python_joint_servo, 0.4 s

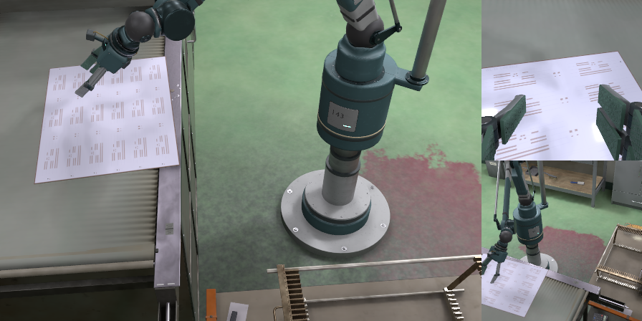R joints 31 27 118 -33 58 -138, 821 -640 1169, 21 -67 -71, -91 -40 11, 100. Torso joints 168. Camera 1762 486 2192, -60 -36 -71, -50 86 -1
arm.servo_j([0.541, 0.468, 2.066, -0.581, 1.019, -2.406])
arm.gripper.move(0.100)
torso.move(0.168)

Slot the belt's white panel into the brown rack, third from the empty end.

arm.servo_j([0.542, 0.478, 2.070, -0.580, 1.015, -2.409])
